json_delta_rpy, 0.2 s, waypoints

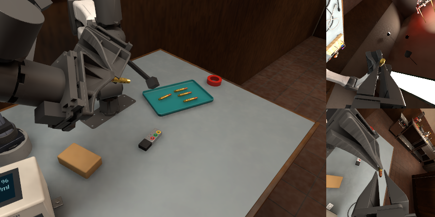R 291 117 308, 22 81 -54, 67 27 69, 19. L 288 143 294, 60 -79 14, 34 41 85, 9. Camera 584 -111 527, -46 64 -62, 79 62 5

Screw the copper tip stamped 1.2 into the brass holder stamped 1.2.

{"right": {"position": {"x": -1.3, "y": -0.5, "z": -1.3}, "rotation": {"roll": -0.9, "pitch": -4.4, "yaw": 2.6}}, "left": {"position": {"x": -0.2, "y": -0.2, "z": 0.3}, "rotation": {"roll": 0.0, "pitch": -0.1, "yaw": -0.1}, "grip": 0.05}}
